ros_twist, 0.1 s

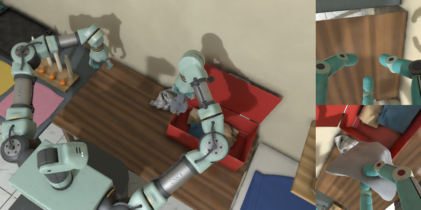R 566 -171 294, 18 1 -98, -98 -6 -18, 64, tips 0 -105 133, 7 -4 140, -8 -1 141. L 607 273 137, 17 0 -98, 90 41 16, 40, tips 0 28 147, 24 -14 146, -24 -14 147. Base. Camera -84 -304 1232, 49 18 -85, 49 -87 10

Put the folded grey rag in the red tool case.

right_twist: {linear: {x: 0.017, y: -0.198, z: 0.000}, angular: {x: 0.03, y: -0.05, z: -0.06}}
right_gripper: {position: 0.064}
right_thumb: {thumb_x: 0.000, thumb_y: 0.000, thumb_z: 0.000}
right_index: {index_x: 0.000, index_y: 0.000, index_z: 0.000}
right_middle: {middle_x: 0.000, middle_y: 0.000, middle_z: 0.000}
left_twist: {linear: {x: 0.001, y: -0.004, z: 0.001}, angular: {x: 0.00, y: 0.00, z: 0.00}}
left_gripper: {position: 0.040}
left_thumb: {thumb_x: 0.000, thumb_y: 0.000, thumb_z: 0.000}
left_index: {index_x: 0.000, index_y: 0.000, index_z: 0.000}
left_middle: {middle_x: 0.000, middle_y: 0.000, middle_z: 0.000}
cmd_vel: {linear: {x: 0.000, y: 0.000}, angular: {z: 0.00}}
